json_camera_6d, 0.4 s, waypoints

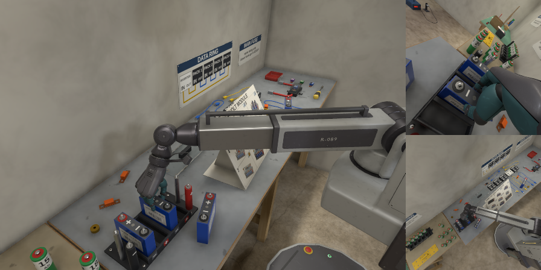R -148 222 860, 7 78 62, -55 55 -63, 12, tips 15 24 121, 15 68 123, 7 32 70, -8 29 65, -17 31 57. Base. Camera 762, 0 -83 -55
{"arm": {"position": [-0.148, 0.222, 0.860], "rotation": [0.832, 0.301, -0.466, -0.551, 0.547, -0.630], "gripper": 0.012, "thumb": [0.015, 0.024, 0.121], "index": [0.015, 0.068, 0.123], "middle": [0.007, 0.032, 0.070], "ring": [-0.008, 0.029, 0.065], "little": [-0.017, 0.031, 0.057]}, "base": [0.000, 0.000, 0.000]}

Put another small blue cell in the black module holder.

{"arm": {"position": [-0.148, 0.224, 0.861], "rotation": [0.832, 0.302, -0.465, -0.551, 0.548, -0.630], "gripper": 0.000, "thumb": [0.017, 0.034, 0.118], "index": [0.018, 0.055, 0.119], "middle": [0.007, 0.032, 0.071], "ring": [-0.008, 0.029, 0.064], "little": [-0.016, 0.031, 0.058]}, "base": [0.000, 0.000, 0.000]}
